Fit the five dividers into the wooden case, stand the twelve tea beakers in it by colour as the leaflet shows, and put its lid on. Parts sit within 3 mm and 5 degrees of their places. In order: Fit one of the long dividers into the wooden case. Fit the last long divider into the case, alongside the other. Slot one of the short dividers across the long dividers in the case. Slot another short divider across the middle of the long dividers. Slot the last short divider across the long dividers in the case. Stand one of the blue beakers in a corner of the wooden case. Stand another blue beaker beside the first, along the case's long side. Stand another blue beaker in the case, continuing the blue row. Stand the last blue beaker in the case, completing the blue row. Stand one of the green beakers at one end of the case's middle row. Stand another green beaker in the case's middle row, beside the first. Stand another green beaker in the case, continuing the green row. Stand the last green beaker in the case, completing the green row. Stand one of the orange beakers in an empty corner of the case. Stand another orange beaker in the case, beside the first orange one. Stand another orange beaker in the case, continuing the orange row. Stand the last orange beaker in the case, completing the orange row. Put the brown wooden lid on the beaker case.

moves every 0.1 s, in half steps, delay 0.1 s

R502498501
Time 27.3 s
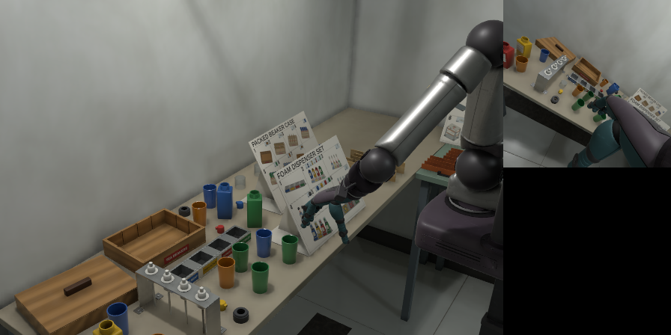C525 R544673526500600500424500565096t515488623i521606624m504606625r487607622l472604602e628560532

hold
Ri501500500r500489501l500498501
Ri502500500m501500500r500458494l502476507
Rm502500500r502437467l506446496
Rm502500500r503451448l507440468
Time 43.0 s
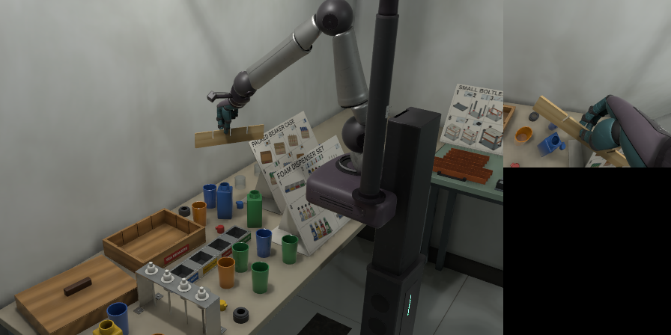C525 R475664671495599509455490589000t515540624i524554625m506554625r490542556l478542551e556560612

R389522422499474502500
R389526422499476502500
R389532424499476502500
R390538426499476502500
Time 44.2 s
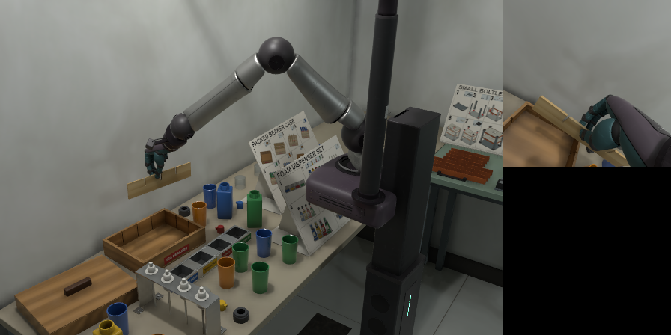C525 R420690634492600506426490567000t515540624i524554625m506554625r490542556l478542551e518584606

R450622465499494502500
R464620475499496502500
R478612483
R488588490
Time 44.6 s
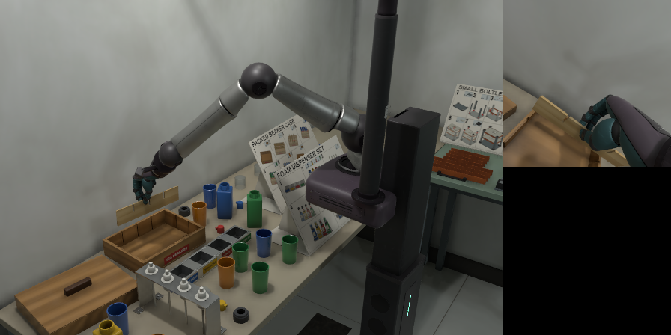C525 R411710628492600505424491564000t515540624i524554625m506554625r490542556l478542551e506600602

R497564495
R500538500
hold
Rt503516494r500501499
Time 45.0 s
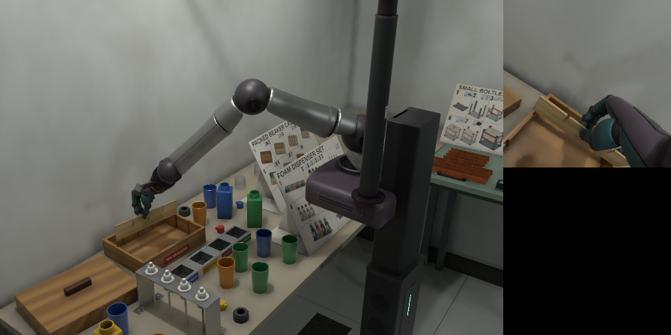C525 R410721627491600505424490564000t515540624i524554625m506554625r490542556l478542551e501610599

hold
hold
hold
hold
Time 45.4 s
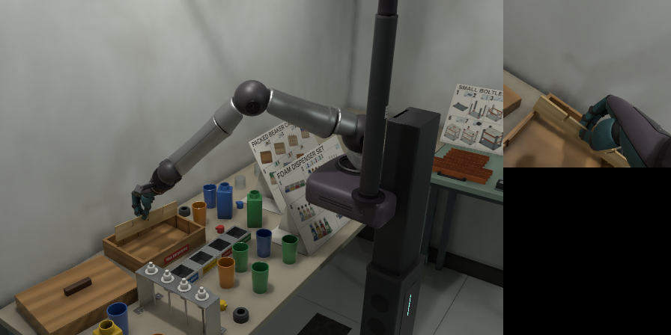C525 R410721627491599505424490564000t516540624i524554625m506553625r490543556l478542551e501611599

R505498504
hold
hold
hold
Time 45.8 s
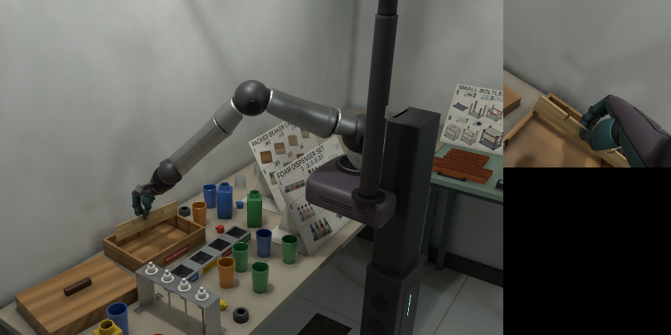C525 R410721628491599505424490564000t516540624i524554625m506553625r490543556l478542551e501611599

hold
Rl501499502
hold
hold
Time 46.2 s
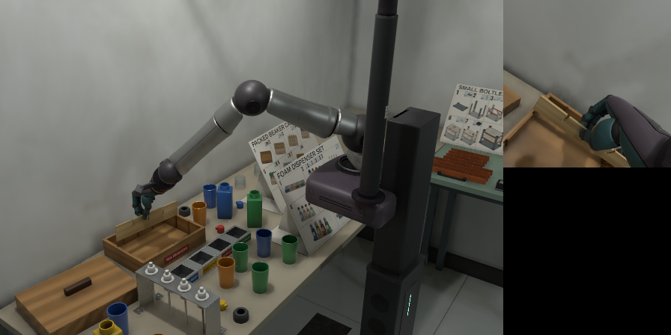C525 R410721628491599505424490564000t516540624i524554625m506553625r490543556l478541552e501611599

Rl501499501
hold
Rl501499501
hold
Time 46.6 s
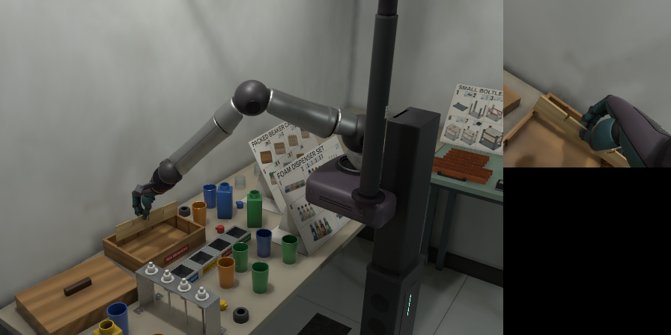C525 R410721628491599505424490564000t516540624i524554625m506553625r490543556l479540553e501611599

hold
hold
R503500503502498499500
R503502505502496499500
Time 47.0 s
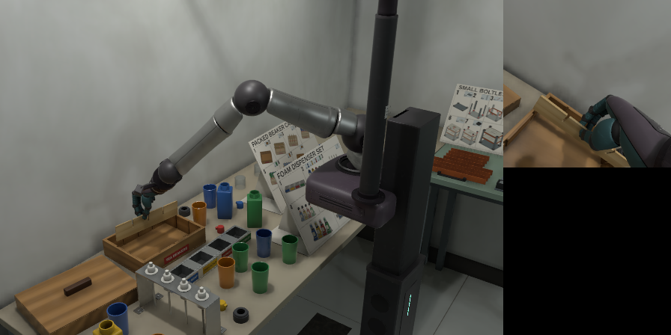C525 R410721628491599505424490564000t516540624i524554625m506553625r490543556l479540553e501611599

R501504504502496499500
R501506504502496501500
R501506502
R502508501500498500500
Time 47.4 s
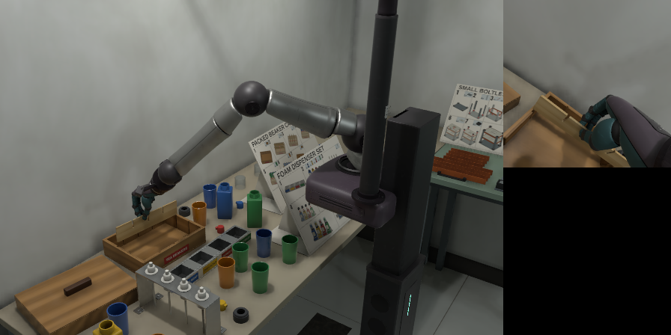C525 R410722629492599506422490562000t516540624i524554625m506553625r490543556l479540553e501612599

R502508501
R502508501500498500500
R502506501
R502504501
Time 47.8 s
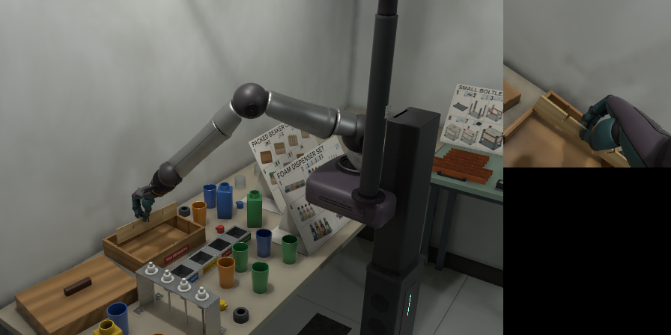C525 R410724629492599506421490561000t516540624i524554625m506553625r490543556l479540553e500613599

R502502501
R501504502
R503504503
R503506503500502500500
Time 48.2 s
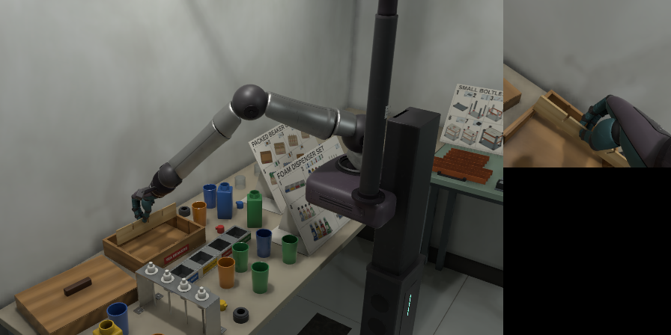C525 R409725629492599506421490561000t516540624i524554625m506553625r490543556l479540553e500614599

R505506504
R505506504
R505504504
R503502503
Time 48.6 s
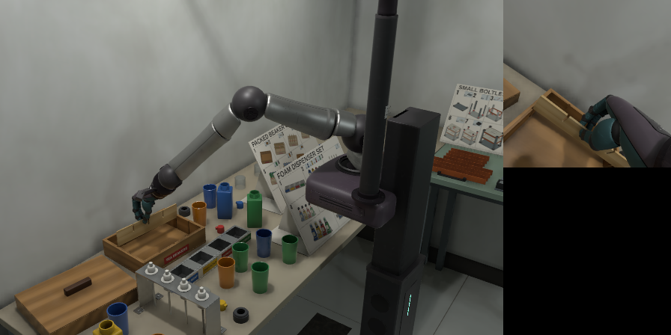C525 R410727629492599506422490561000t516540624i524554625m506553625r490543556l479540553e499615599

R501502502502502499500
R501502502
R502504501
R504502499502498499500
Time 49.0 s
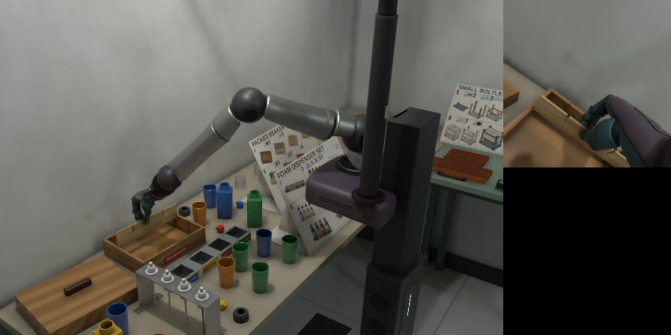C525 R409727629493599507422490562000t516540624i524554625m506553625r490543556l479540553e499616599

R503504497
R503504497503500497500
hold
R502500499
